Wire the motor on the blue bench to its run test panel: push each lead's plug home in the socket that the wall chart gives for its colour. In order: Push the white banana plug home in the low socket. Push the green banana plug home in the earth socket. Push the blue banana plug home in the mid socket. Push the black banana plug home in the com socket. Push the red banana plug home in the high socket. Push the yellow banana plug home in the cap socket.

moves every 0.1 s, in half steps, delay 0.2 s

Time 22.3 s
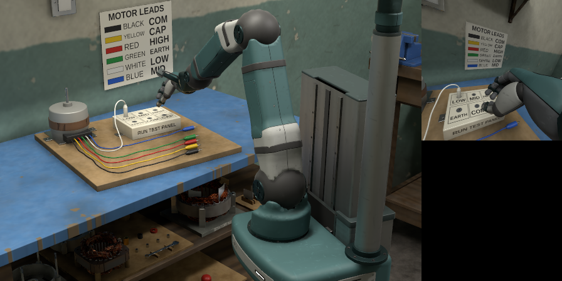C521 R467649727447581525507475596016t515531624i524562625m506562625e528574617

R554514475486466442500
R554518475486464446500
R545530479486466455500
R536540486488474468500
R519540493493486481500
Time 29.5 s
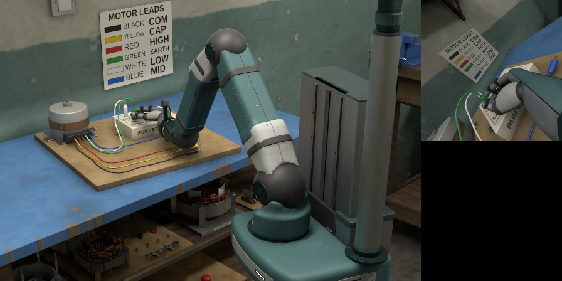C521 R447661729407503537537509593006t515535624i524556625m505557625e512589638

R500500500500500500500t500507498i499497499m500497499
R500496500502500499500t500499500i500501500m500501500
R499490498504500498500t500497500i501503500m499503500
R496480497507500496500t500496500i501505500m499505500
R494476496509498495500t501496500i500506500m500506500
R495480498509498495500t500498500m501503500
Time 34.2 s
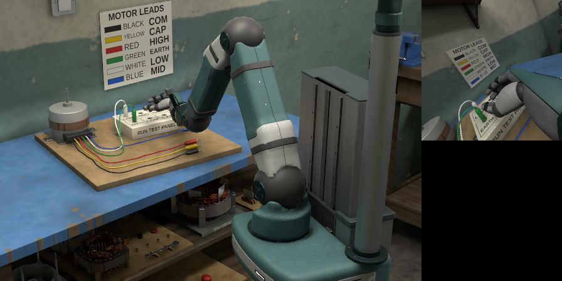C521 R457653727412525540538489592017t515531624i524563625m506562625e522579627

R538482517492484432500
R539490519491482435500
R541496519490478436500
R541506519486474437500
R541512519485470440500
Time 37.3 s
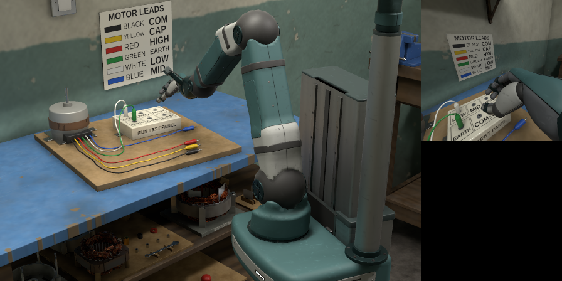C521 R466647731429561535529480593019t515530624i524564626m506564625e528574619

R452526486501500564500
R455540487500498558500
R462554497499496538500
R467560506
R471544510501496502500
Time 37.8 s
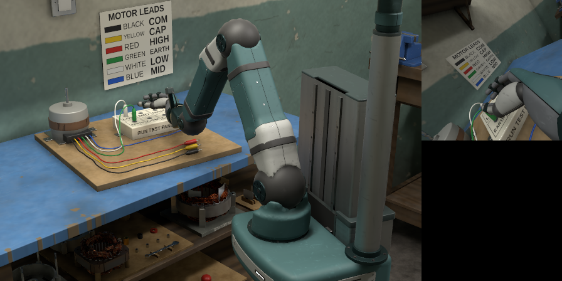C521 R452652727408507539539501592019t515530624i524564626m506564625e519582630

R475522508
R485508505500498500500
hold
R498500501
hold
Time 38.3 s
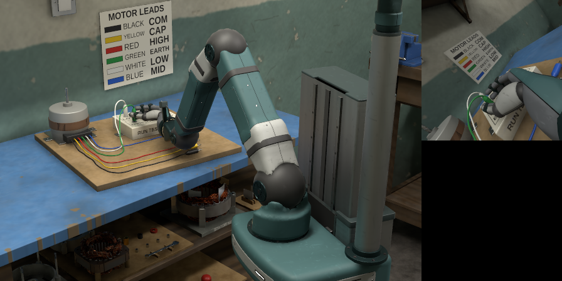C521 R446660729407504536536502593019t515530624i524564626m506564625e512589638

R500500500
hold
Rt500501500i500499500
hold
R500498500
R499496498
R499492498
R498486496503500501500
R498482496
R498484496
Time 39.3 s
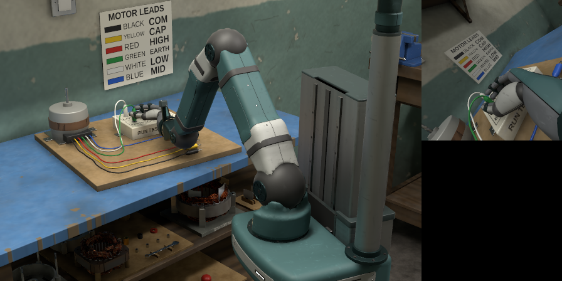C521 R446659728407504536536502593018t515530624i524563625m506564625e512589638

R499488498502500499500
R499494498
hold
Rt500505500i500495500m500495500
hold
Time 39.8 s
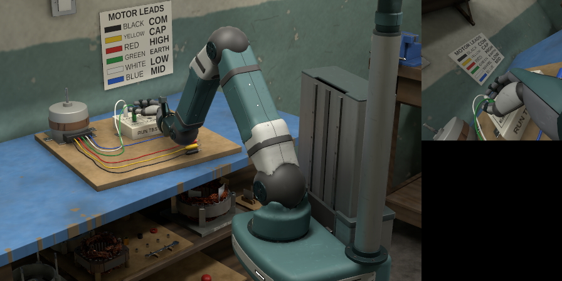C521 R446656728407504536536500593018t515530624i524563625m506564625e513587636

Rt500505500i500494500m500494500
Rt500505500i500494500m500501499
Rt500505500i500494500m500501499
Rt500505500i500494500
Rt500505500i500494500
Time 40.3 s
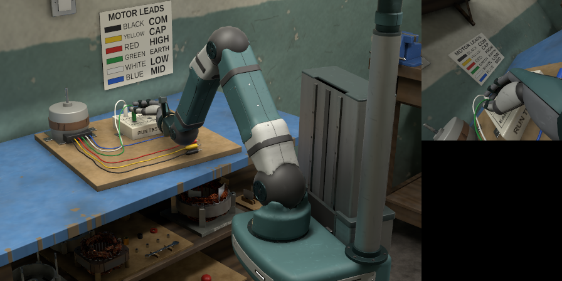C521 R446656728407504536536500593008t515536625i524557626m506561626e513587636

Rt500506500i500493499
Rt500507499
Rt500507499
Rt500506498i498496499m500497499
Rt501512495i497494498m500494498
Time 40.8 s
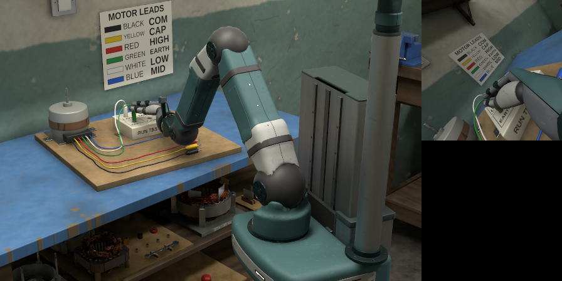C521 R446656728407504536536500593001t515540626i525550626m506563626e513587636

Rt501514494i497492497m500493497
R500506500
R500512500t502514495
R500516500t501515494i497493497m499493497
R500520500t501518493i497492497m499492497
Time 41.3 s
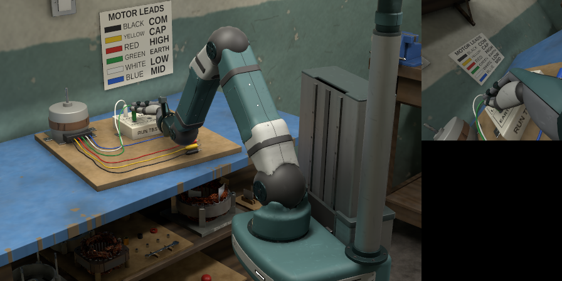C521 R446656728407504536536500593000t515542625i524549625m507562625e513587636

R500522500t501520492i496490496m499490496
R498526501497500499500t501522490i496489495m499489495
R498526501t502524489i495488495m499488495
R500524500t502526487i496487494m499487494
R498526501t502526488
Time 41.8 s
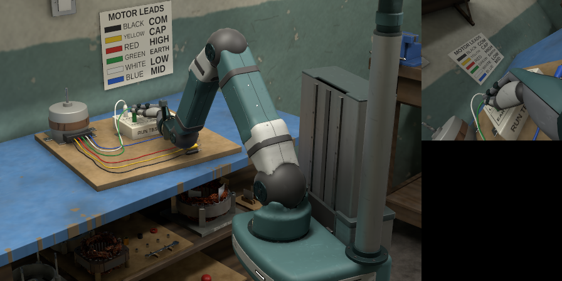C521 R446658728407503536536499593000t516543624i524549625m507562625e512589638

R498528501
Ri493488495
hold
hold
hold
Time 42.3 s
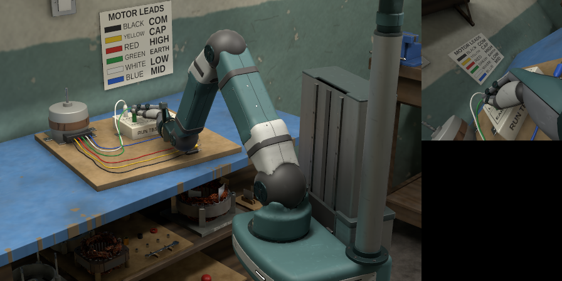C521 R446659728407502536536499593000t519544624i527549625m507563625e511590639

R500512500497500499500t499522490i493490496m499488495
R502504499498500501500t498508495i496499498m499493497
R513500495498502501500t497492499i498509500m499499499
R527494491498504496500t498491500i499508500m500496500
R541484488499506485500t498486501i500513500m500499500
R547472492501506470500t499491501i499509500
R545468500501504453500i500505500m500502500
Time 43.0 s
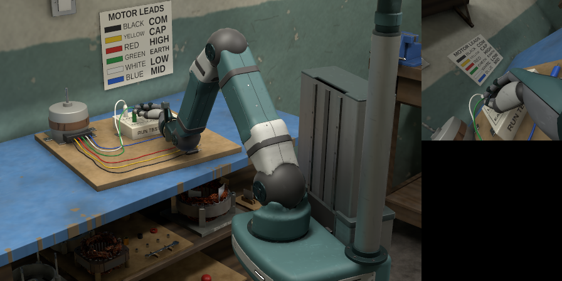C521 R449658727407502537537499593004t516539623i524555625m506561625e513588637

R539470510498502438500t500499500
R536470513497496432500
R537470515495492433500i500499500
R538474517494488431500
R539482519492484432500
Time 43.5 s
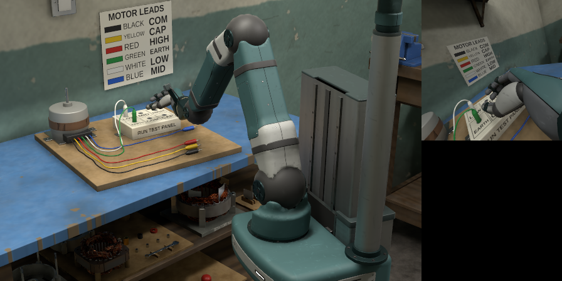C521 R460652727418542539535483592017t515531624i524563625m507562625e524577624

R539490519491480435500
R539496519490478436500
R541504519486474437500
R542512521485470440500
R543516523484466443500
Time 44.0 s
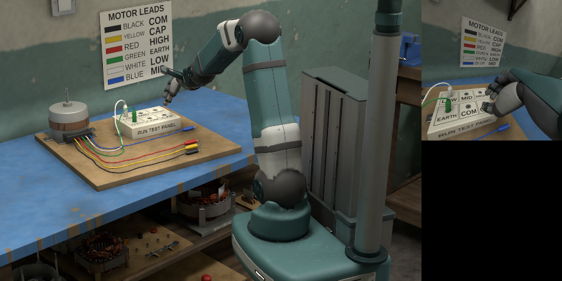C521 R471649731452584525507476597017t515531624i524562625m507562625e529574619

R542518521484464446500
R536530518484468456500
R529542512489474470500
R515540508494486483500
R505530502
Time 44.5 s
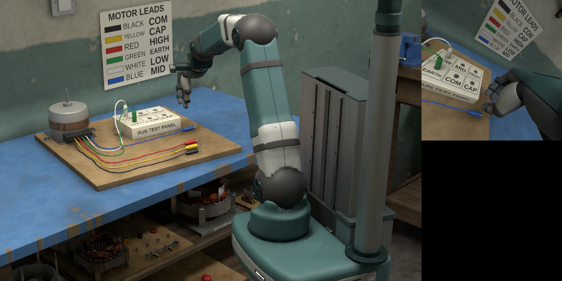C521 R483655736495600504469495595017t515531624i524562625m507562625e527578628

R502518499
R502510499500500500500
hold
hold
hold
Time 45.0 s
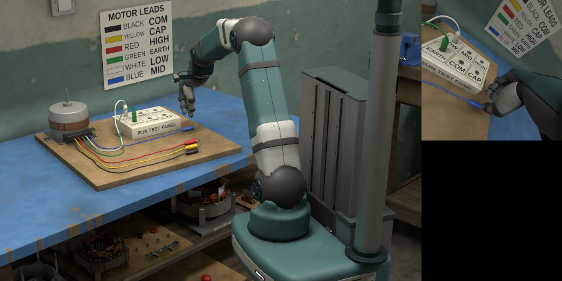C521 R485662736502600501463500593017t515531624i524562625m507562625e526581632

R500514500
R500530500
R500540500
R502542499
R502536499
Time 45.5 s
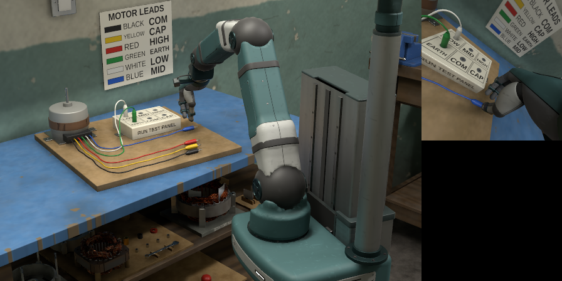C521 R485666737503600501463500593017t515531624i524562625m507562625e526581633

R500528500
R500516500
hold
hold
Rt500504500i500495500m500495500
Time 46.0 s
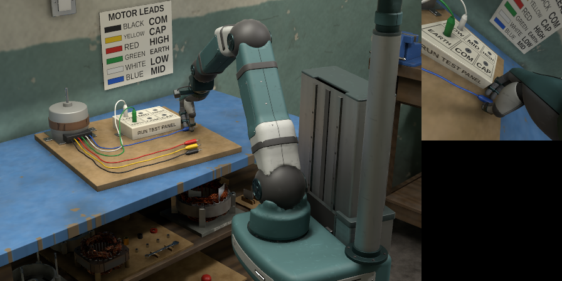C521 R486673737503600501463500593017t515531624i524562625m507562625e525583635

hold
Rt500504500i500495500m500495500
Rt500499500i500495500m500500499
Ri500495500m500501500
Rt500501500i500498500m500499500
Rt501507498m500497499
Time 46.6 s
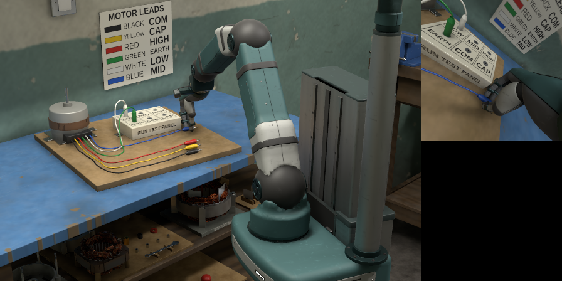C521 R486673737503600501463500593010t515532625i524556626m507559625e525583635

Rt501511497i499498498m499495498
Rt501512497i499496498m499494498
R503500501501502502500
R506500504
R507500505i498495498
